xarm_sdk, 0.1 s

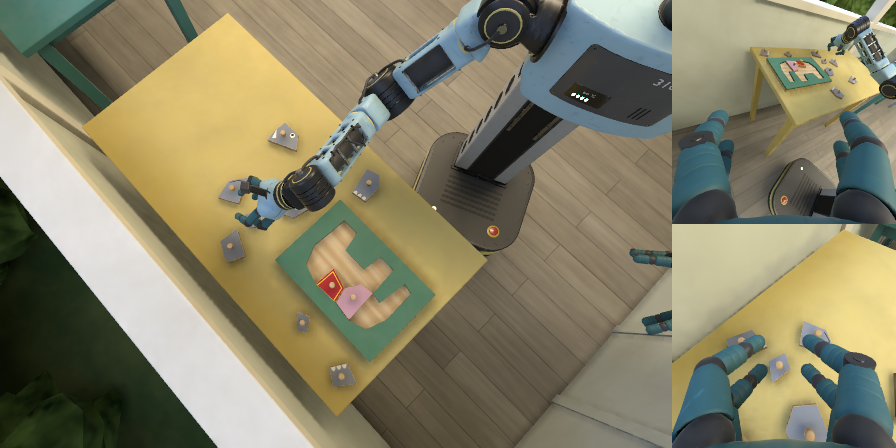R 512 -594 109, 23 -67 -70, -95 -33 0, 38, tips 19 -27 131, 19 27 131, -19 27 131, -19 -27 131. L 406 187 248, 37 -77 -52, -77 -57 30, 112, tips 19 66 131, 19 -66 131, -19 -66 131, -19 66 131. Base. Camera 656 -310 976, -20 -9 -97, -38 92 -1
right.set_servo_cartesian([512.4, -594.1, 109.2, -179.8, -45.5, -71.1])
right.set_gripper_position(290)
right.move_thumb(18.6, -27.2, 131.2)
right.move_index(18.6, 27.1, 131.1)
right.move_middle(-18.6, 27.3, 131.0)
right.move_ring(-18.6, -27.0, 131.3)
left.set_servo_cartesian([405.5, 186.6, 247.7, 150.1, -52.9, -28.7])
left.set_gripper_position(850)
left.move_thumb(18.6, 66.1, 131.0)
left.move_index(18.6, -66.2, 131.0)
left.move_middle(-18.6, -66.2, 131.0)
left.move_ring(-18.6, 66.2, 131.0)
base.move(0.0, 0.0, 0.0)

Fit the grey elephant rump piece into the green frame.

right.set_servo_cartesian([486.3, -657.5, 100.6, -180.4, -46.5, -79.2])
right.move_middle(-18.6, 27.5, 130.8)
right.move_ring(-18.6, -27.4, 131.5)
left.set_servo_cartesian([405.6, 186.5, 247.7, 150.2, -53.0, -28.8])
base.move(-0.1, 0.0, 0.0)
